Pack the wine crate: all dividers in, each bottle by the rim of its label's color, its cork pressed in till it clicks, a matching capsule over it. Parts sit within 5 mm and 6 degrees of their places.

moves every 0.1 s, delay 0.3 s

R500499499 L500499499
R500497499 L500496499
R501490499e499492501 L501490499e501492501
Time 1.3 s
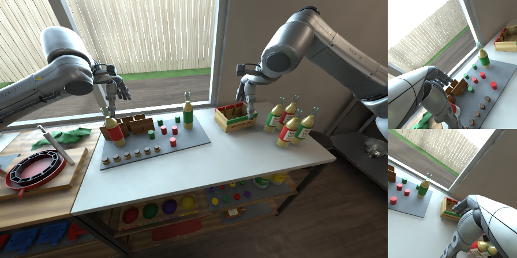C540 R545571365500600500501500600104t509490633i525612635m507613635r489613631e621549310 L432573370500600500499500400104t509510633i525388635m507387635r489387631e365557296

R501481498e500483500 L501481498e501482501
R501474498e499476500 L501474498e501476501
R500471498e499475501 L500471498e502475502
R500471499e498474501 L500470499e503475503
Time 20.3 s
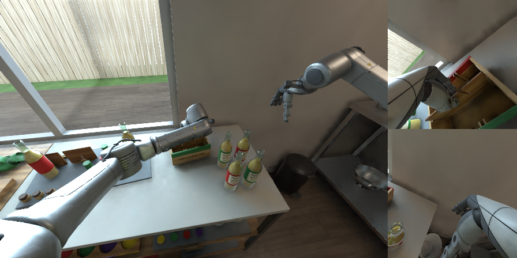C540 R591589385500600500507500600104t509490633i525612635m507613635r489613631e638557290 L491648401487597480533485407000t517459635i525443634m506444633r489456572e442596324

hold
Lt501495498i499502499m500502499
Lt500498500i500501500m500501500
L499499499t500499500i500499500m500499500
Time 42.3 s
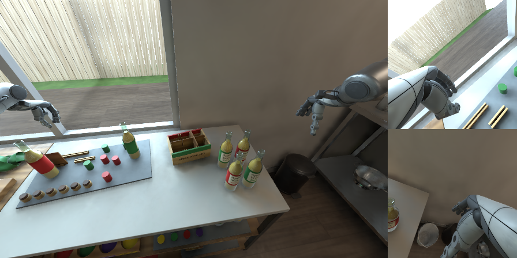C540 R610589366499600500521500598104t509490633i525612635m507613635r489613631e650549267 L328609388500600499505499400024t515469634i525429635m507430635r489456572e356565280

L467533472500492500500
L477544480500496500500
L487550488
L495545494
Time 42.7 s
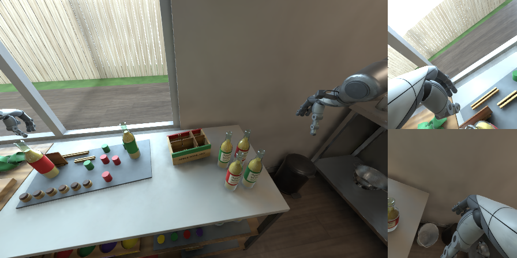C540 R610589366499600500521500598104t509490633i525612635m507613635r489613631e650549267 L312611376500600500521500402024t515469634i525429635m507430635r489456572e351563269

L499535497
L501520498
hold
hold
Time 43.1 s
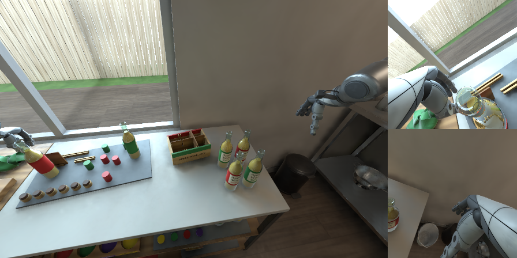C540 R610589366500600500521500598104t509490633i525612635m507613635r489613631e650549267 L303630369501600500526500403024t515469634i525429635m507430635r489456572e352571268

L501498499
hold
L501503499
L501509499
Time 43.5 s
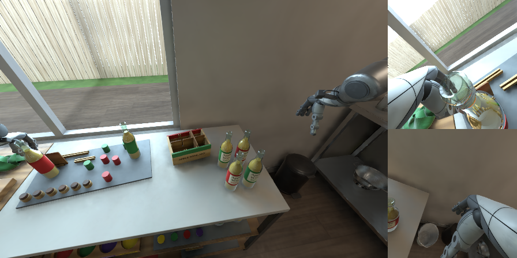C540 R610589366500600500522500598104t509490633i525612635m507613635r489613631e650549267 L303637368500600500526500403024t515469634i525429635m507430635r489456572e352574269

L501515499
L501518499
L501518499
L501516499
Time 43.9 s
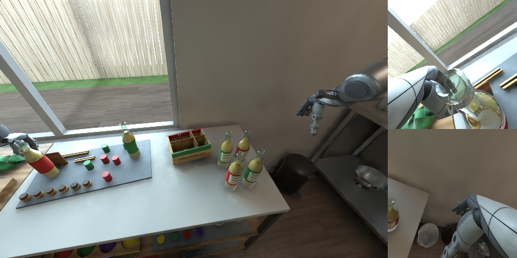C540 R610589366500600500522500598104t509490633i525612635m507613635r489613631e650549267 L303639369500600500526500403024t515469634i525429635m507430635r489456572e353575269

L502511499
L501504499
L501500499
hold
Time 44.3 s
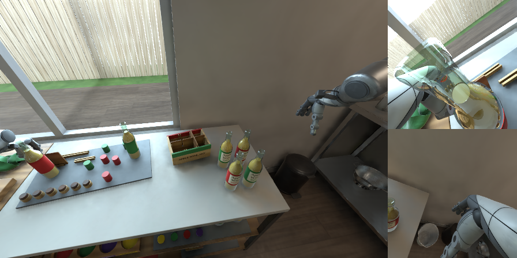C540 R610589366500600500522500598104t509490633i525612635m507613635r489613631e650549267 L303647369501600500526500403024t515469634i525429635m507430635r489456572e355580271

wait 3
L502498500
L503498500
hold
hold
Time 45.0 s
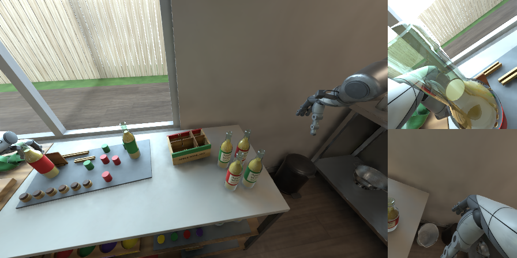C540 R610589366500600500522500598104t509490633i525612635m507613635r489613631e650549267 L303648369500600500526500403024t515469634i525429635m507430635r489456572e355580272

hold
Lt502489501i501506501m500506501
Lt502487500i501506501m499509499
Lt502486499i500507500m499509498
Li498510497m499511496
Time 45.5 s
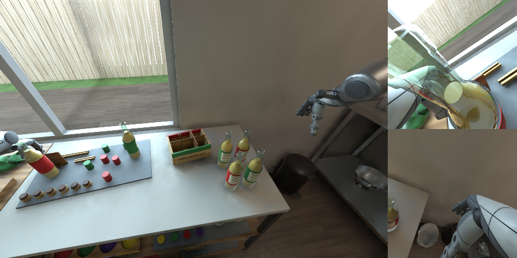C540 R610589366500600500522500598104t509490633i525612635m507613635r489613631e650549267 L304648369500600500526500403024t515469634i525429635m507430635r489456572e355580272

Lt501495499i498510497m500510496
Lt501494497i498510497m500510495
Lt502490496i498509497m500511494
Lt503488495i498510496m499511493
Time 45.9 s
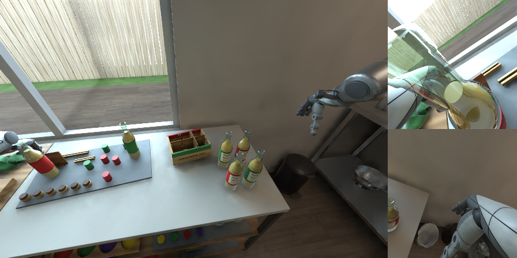C540 R610589366500600500522500598104t509490633i525612635m507613635r489613631e650549267 L304648369500600500526500403002t517457634i526438635m506438634r489456572e355580272

Lt504482493i498511495m499511493
Lt505477491i498512495
Lt505474490i498512494
hold
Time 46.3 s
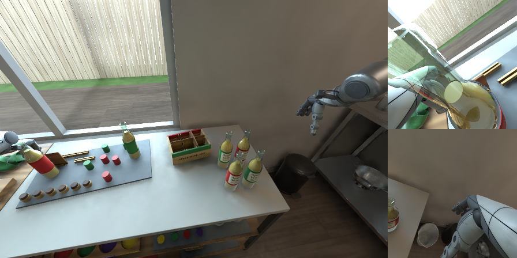C540 R610589366500600500522500598104t509490633i525612635m507613635r489613631e650549267 L304648369500600500526500403000t517460634i524443634m507443633r489456572e355580272

L501497499
L501489499i499504498m498503499
L501479499i498507497m498506498
L500466498500502501500i497510496m498508498
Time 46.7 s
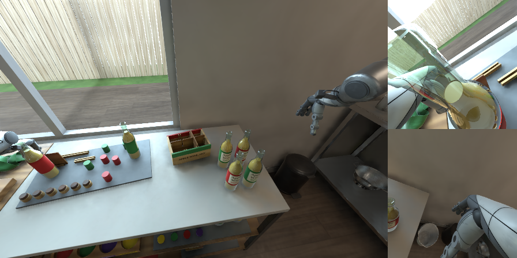C540 R610589366500600500522500598104t509490633i525612635m507613635r489613631e650549267 L304648369500600500526500403000t517459634i525443634m508443632r489456572e355580272

L501458499500506500500i497510496m498509497
L504450501500509500500i498511496m498510496
L509445505500511500500i499512495m499511494e497473505
L516444511500513500500
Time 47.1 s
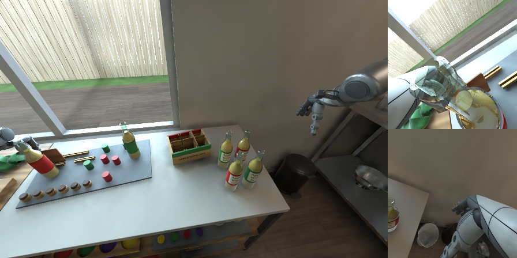C540 R610589366500600500522500598104t509490633i525612635m507613635r489613631e650549267 L304643369500600500526500403000t517456634i525440635m507441634r489456572e353577269

L523449517500513499500
L530457524500513499500
L536464529500513499500
L541472532500513500500
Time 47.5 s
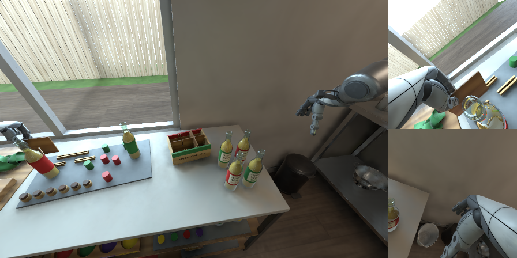C540 R610589366500600500522500598104t509490633i525612635m507613635r489613631e650549267 L307620372499600500510500401000t517457634i524440635m506442634r489456572e351566270

L543477533500512500500
L545480530500511500500
L547480528500511499500
L549480524500511499500
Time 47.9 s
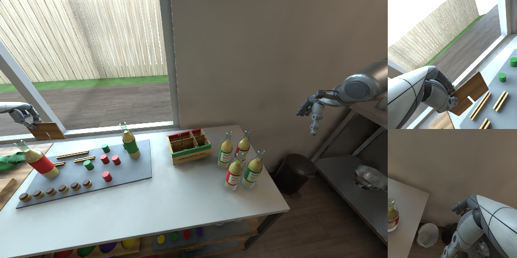C540 R610589366500600500522500598104t509490633i525612635m507613635r489613631e650549267 L320606383500600500492500400000t517457634i524440635m506442634r489456572e355562280

L551480521500512500500
L552480517500512500500e513495518
L553480514500512500500e512494517
L553479509500511499500e510495514
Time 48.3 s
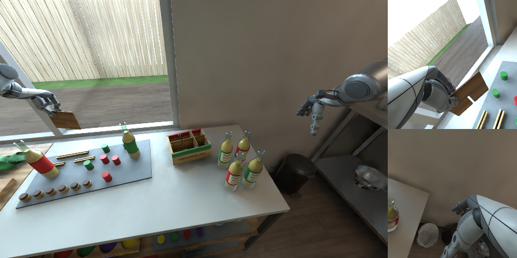C540 R610589366500600500522500598104t509490633i525612635m507613635r489613631e650549267 L339598395500600500476500403000t517457634i524440635m506442634r489456572e361561290

L555479506501511499500e508496512
L555480503500511499500
L555480500500511499500
L554480499500511499500
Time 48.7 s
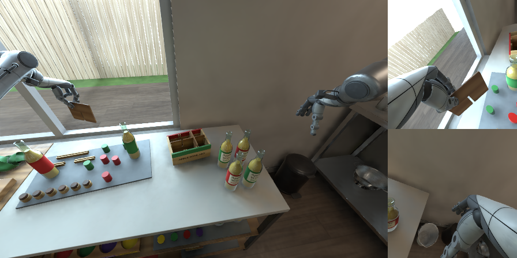C540 R610589366500600500522500598104t509490633i525612635m507613635r489613631e650549267 L360590402500600500460499408000t517457634i524440635m506442634r489456572e364559296

L554480500500511499500
L554480500500511499500
L555479500500511500500
L555480499500511500500
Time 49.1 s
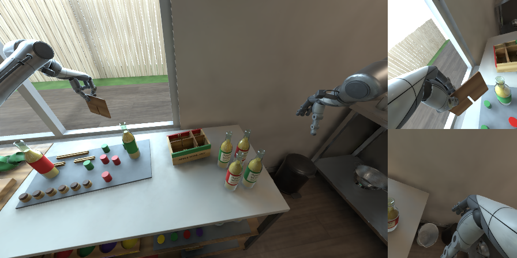C540 R610589366500600500522500598104t509490633i525612635m507613635r489613631e650549267 L383582403500600500446500416000t517457634i524440635m506442634r489456572e367557299

L555480499500511499500
L554480499500511499500
L554480500500511499500
L554481500500511500500e527488523
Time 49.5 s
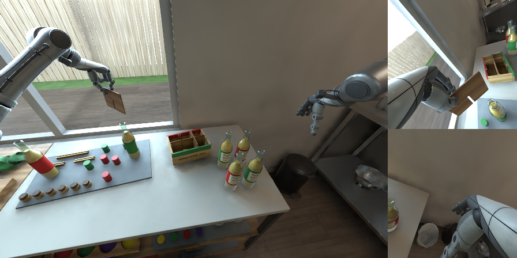C540 R610589366500600500522500598104t509490633i525612635m507613635r489613631e650549267 L403575403499600500435500424000t517457634i524440635m506442634r489456572e373556306

L554481499500511500500
L554480499500511500500
L554480499500511499500
L554480499500511499500
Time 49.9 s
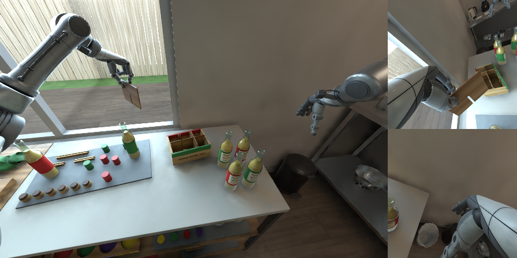C540 R610589366500600500522500598104t509490633i525612635m507613635r489613631e650549267 L428567404500600500423500436000t517457634i524440635m506442634r489456572e382552314

L554483499500511499500
L555489499500513500500
L554499499500514500500
L549515500500511499500
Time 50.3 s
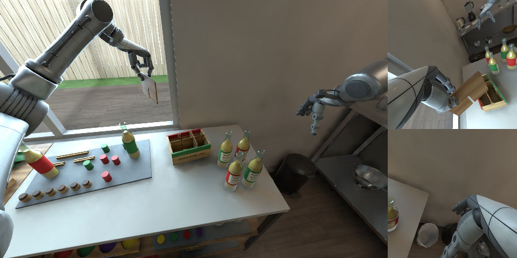C540 R610589366500600500522500598104t509490633i525612635m507613635r489613631e650549267 L450559404500600500414500449000t517457634i524440635m506442634r489456572e395547323

L540531500501507499500
L525545499501504500500e511525504
L513552498e502530500
L504556498500500499500e498532499
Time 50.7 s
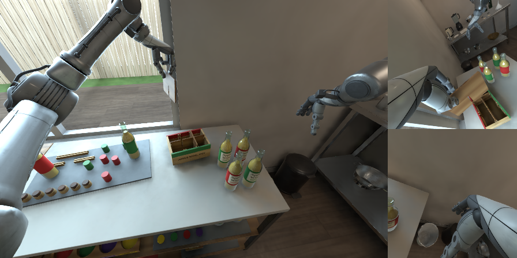C540 R609589366499600500522500598104t509490633i525612635m507613635r489613631e650549267 L473558404500600499406500466000t517457634i524440635m506442634r489456572e410546330

L501557498
L499557498
L499556498
L499555499
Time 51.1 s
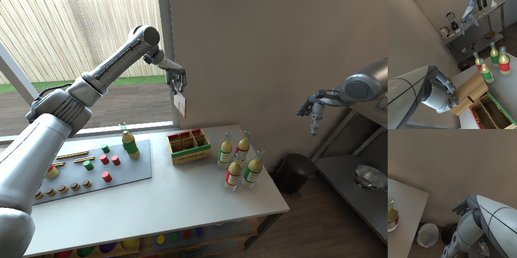C540 R609589366499600500522500598104t509490633i525612635m507613635r489613631e650549267 L481579404500600500405500469000t517457634i524440635m506442634r489456572e412558330

L499551499
L498540499
L498526498
L499513498
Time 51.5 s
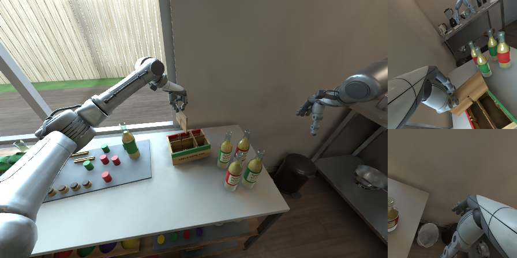C540 R609589366499600500522500598104t509490633i525612635m507613635r489613631e650549267 L481603404500600499405500469000t517457634i524440635m506442634r489456572e410572327

hold
hold
hold
hold
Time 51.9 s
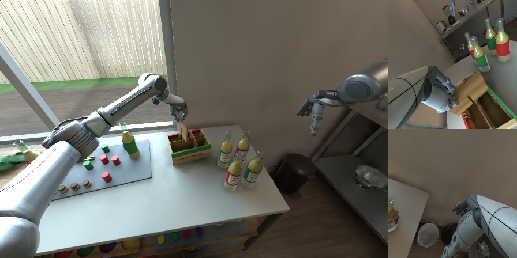C540 R609589366499600500522500598104t509490633i525612635m507613635r489613631e650549267 L481616404500600499405500469000t517457634i524440635m506442634r489456572e411579326

hold
L497499498
hold
L497499498
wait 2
